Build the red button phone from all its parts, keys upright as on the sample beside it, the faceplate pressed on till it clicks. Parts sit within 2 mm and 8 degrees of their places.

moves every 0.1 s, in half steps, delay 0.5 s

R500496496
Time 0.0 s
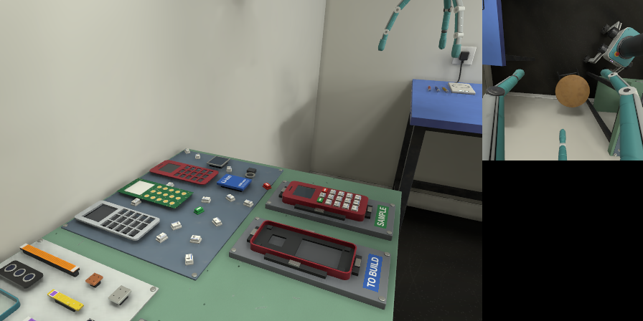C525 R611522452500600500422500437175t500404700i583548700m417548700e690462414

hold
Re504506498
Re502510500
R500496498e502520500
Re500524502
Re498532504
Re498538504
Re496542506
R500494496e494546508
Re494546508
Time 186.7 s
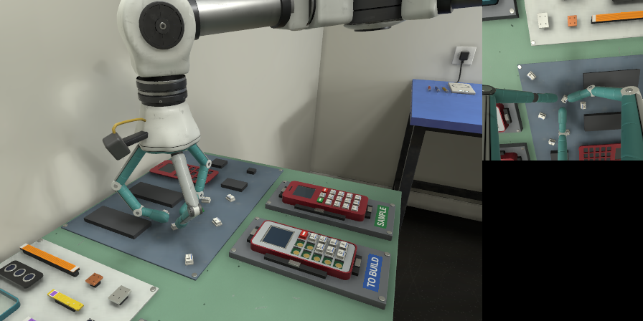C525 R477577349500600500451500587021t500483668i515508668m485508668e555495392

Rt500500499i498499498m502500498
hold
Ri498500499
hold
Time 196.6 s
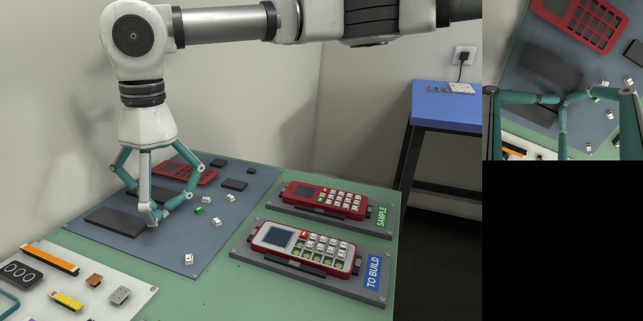C525 R468580359500600500589500455012t500489667i512506668m489506668e552501388

R504484496
R516474491502500502500
R535468482504500502500
R574462464510498504500
R614460447516498503500
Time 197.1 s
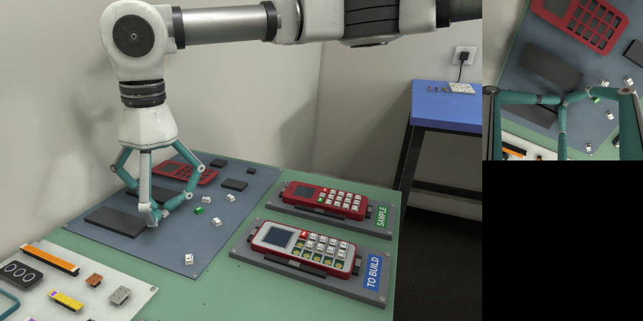C525 R468580359500600500589500455012t500489666i512506668m489506667e552501388

R643464435520498503500
R661470428520500503500
R665478426520500503500
R663486428522500503500
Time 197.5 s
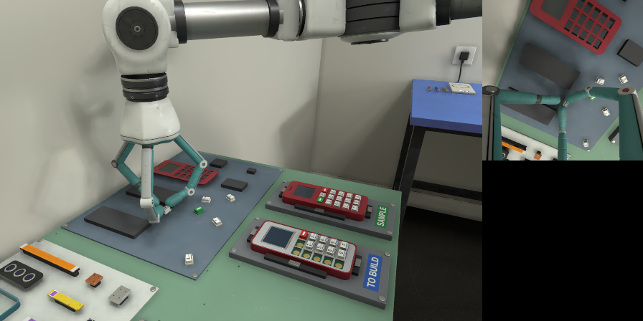C525 R471576358499600501589501455012t500489666i512506668m489506667e555499392

R647494435520498503500
R624502446518498501500
R588510460512500499500
R557514471508500500500
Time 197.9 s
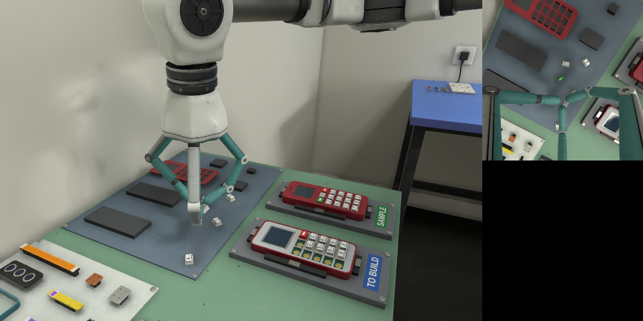C525 R491571349496599511590508456012t500489666i512506668m489506667e562494400

R529512485
R514508491
hold
hold
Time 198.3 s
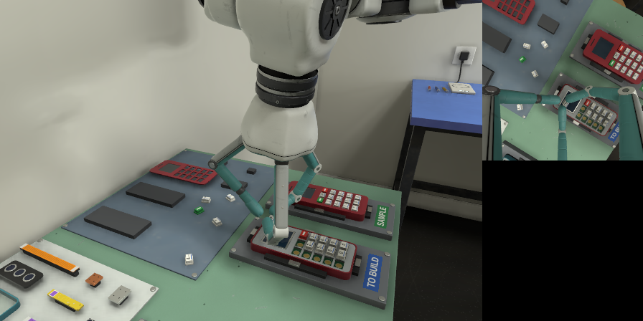C525 R513570340494597522590515458012t500489666i512506668m489506667e562493401

hold
hold
hold
hold
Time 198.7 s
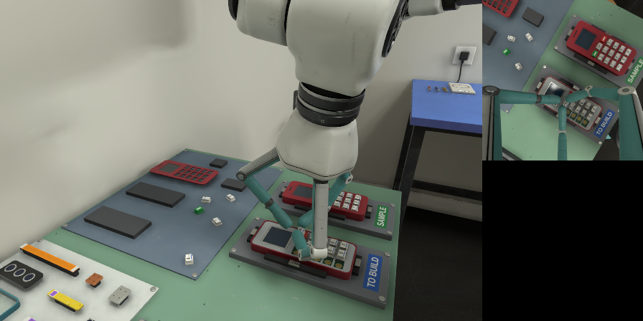C525 R519572338494597524590516458012t500489666i512506668m489506667e561494400

hold
R498506496502498498500
R498512496502496496500
R498516496
R498512496502498498500
R500508496
R502504494
R502502492500500502500
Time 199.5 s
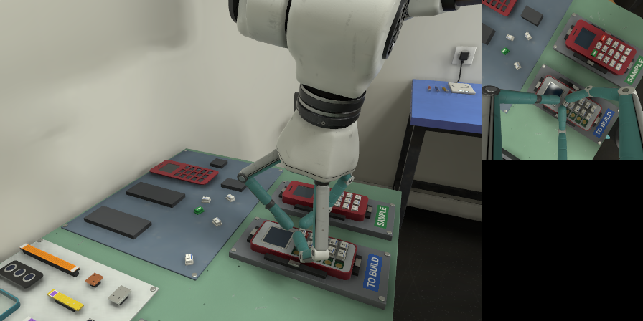C525 R519573338495597525590515459012t500489666i512506668m489506667e561494399

R504500492496500502500
R502500494494500504500
R502500496492500504500
R500500498
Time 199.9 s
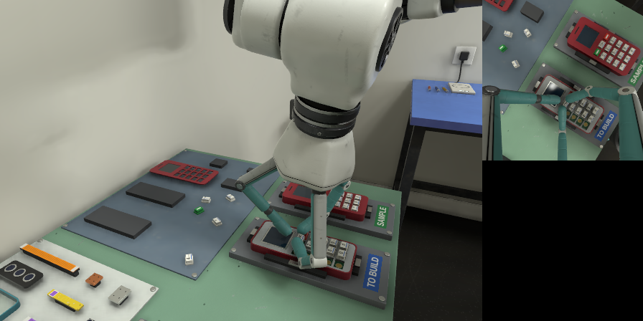C525 R519575338495597525590515460012t500489666i512506668m489506667e560495399

R500500498
R500500498498498500500t500498500i499501499m500501500
Rt500496501i501502500m498502500
Rt500495501i502502500m497503500
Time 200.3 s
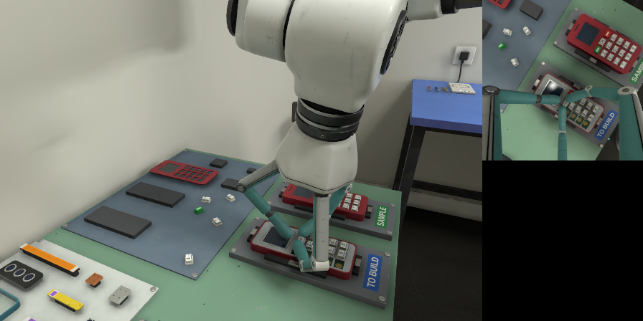C525 R519575337494597523590515460012t500489666i512506668m489506667e561495400

R500498498500500500500i503502500
Ri502501500
Rm498501501
Rm499500501
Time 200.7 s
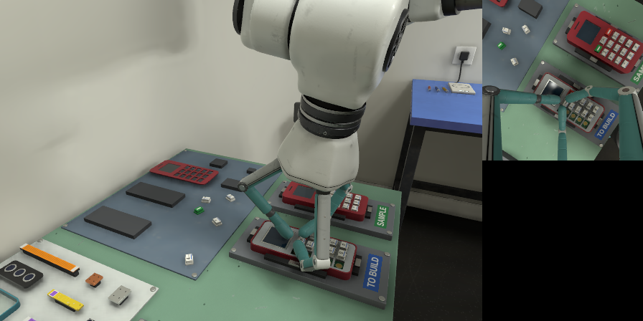C525 R519575337493597521590515460013t500487667i512506667m489506667e563496401

hold
hold
hold
hold
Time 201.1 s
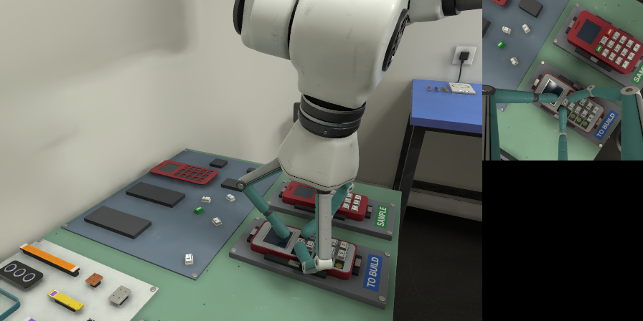C525 R519575337493598521590515460020t500483667i515508667m486508667e563496401

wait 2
Rm499500501
R500498496
R500492496
R496484498500498500500
R486476505498490498500
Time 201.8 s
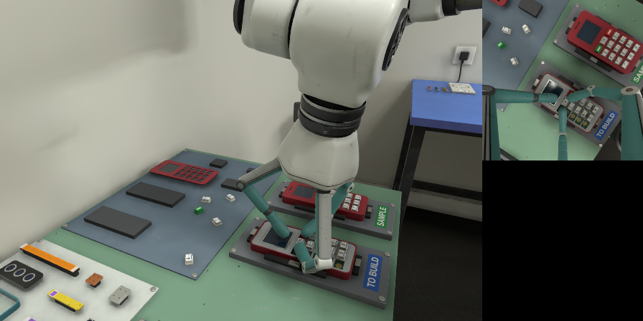C525 R519575337493598521590515460021t500483667i515508667m486508667e563496401

R467472516496472492500m500500499
R434476535491442484500
R404484553487414479500
R383496564483392479500
R379508566481386481500
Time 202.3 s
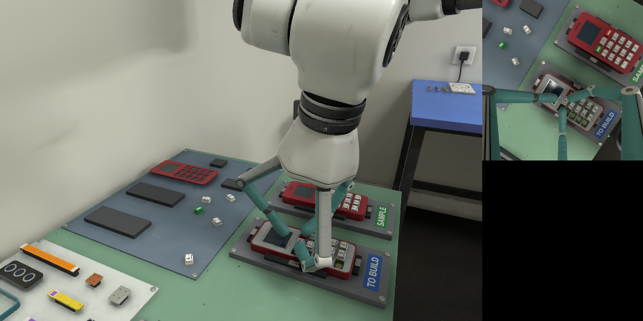C525 R518573337493598520591515462021t500483667i515508667m485508668e563495401

R391518557481392485500
R412524546484408491500
R441526531488436495500
R467522518492460498500
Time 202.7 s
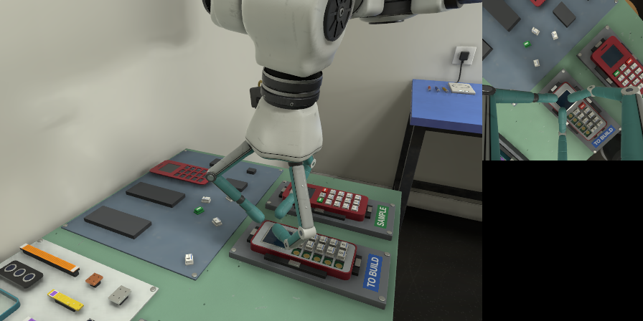C525 R507571343496599513600504496021t500483667i515508667m485508667e564492403

R484516507
hold
hold
hold
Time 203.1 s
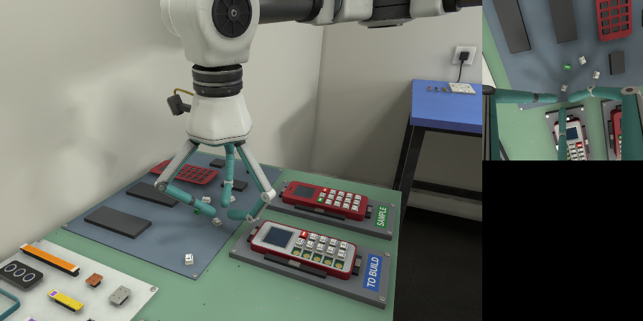C525 R492574350500600502589499546021t500483667i515508667m485508667e563495402

hold
hold
hold
hold
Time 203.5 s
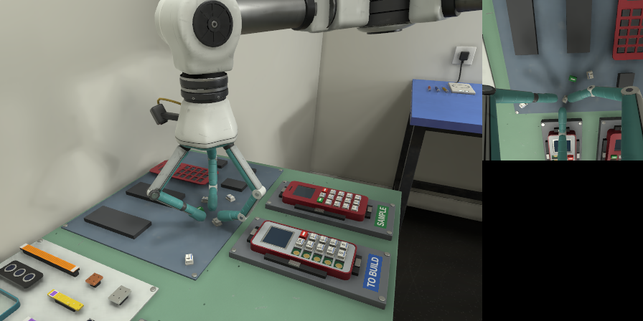C525 R490576351500600500585500553021t500483667i515508667m485508667e563497401

hold
R500508498
R500516496
R500520496
R500516496t500503500i498499500m502499500
R500508498t500505500i496498500m504498500
R502504498t500505500i496498500m504498500
Rt500504500i496498500m504498500
Rt500501499i498499499m502499499
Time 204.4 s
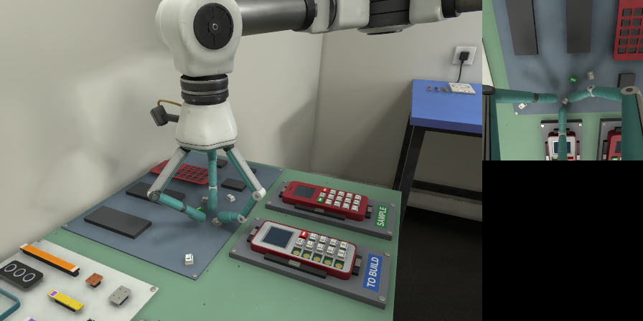C525 R490578351500600500585500553021t500483667i515508667m485508667e563498401

hold
R500498498
hold
hold
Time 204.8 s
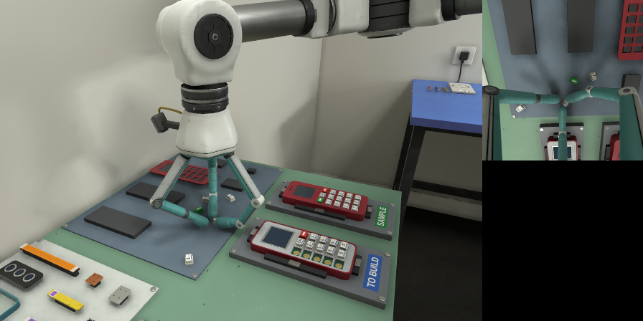C525 R490580351500600500585500553012t500489667i511507668m488506667e563498401

R500492498
R502484498
R512474491502506502500
R527468483504516502500
R556464461510540504500
R587460442514564505500
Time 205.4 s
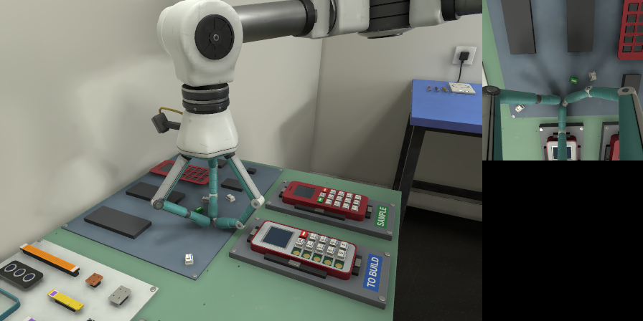C525 R490580351500600500585500553012t500489666i511506668m488506667e563498401

R611464427518582509500
R622470420519590513500e496486496
R626478418519592515500
R626486418519592517500
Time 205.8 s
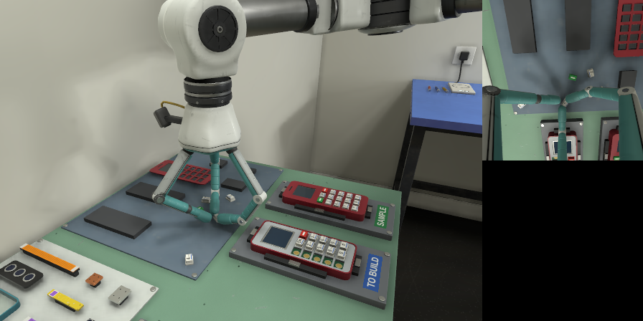C525 R492576350499600501587500549012t500489666i511506668m488506667e564496402

R615494426517584517500
R595502439515574517500e464498464
R566510457509552512500e471488469
R543514472506534508500e477480477
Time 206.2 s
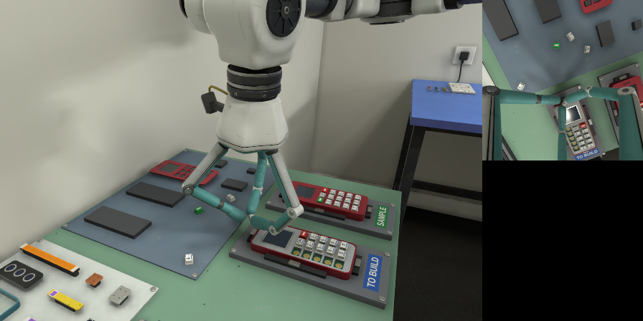C525 R511571339496599512600504504012t500489666i511506668m488506667e564492403

Re487486489
R510506492
hold
hold
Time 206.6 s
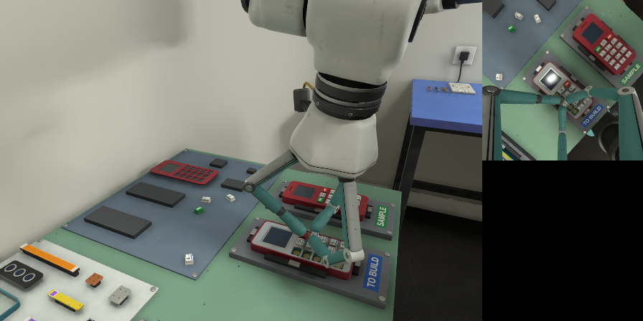C525 R525570330494597522594513468012t500489666i511506668m488506667e559492397

hold
hold
hold
hold
